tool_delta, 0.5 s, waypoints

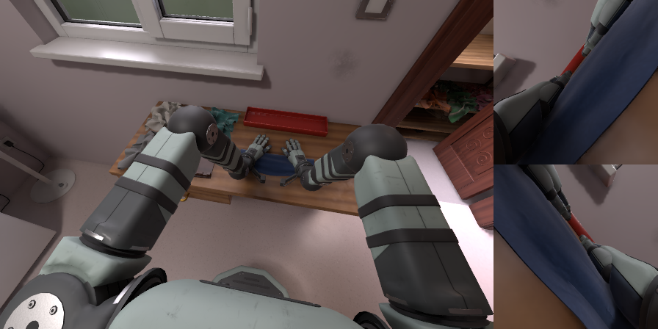R 182 646 467, -4 90 43, -7 -43 90, 25, tips 47 87 63, 22 120 82, 3 129 85, -15 122 81. L 53 646 492, 19 90 40, -38 44 -81, 25, tips 47 -87 63, 23 -120 81, 4 -129 86, -15 -122 82. Base. Head 10 55. Camera 1411, 0 82 57, 100 0 0

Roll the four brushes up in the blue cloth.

R492523514500499500499t500501499i500501499m500500500r500500500 L491477514500500500499t499499499i500500500m500500500r500500501 B500500500
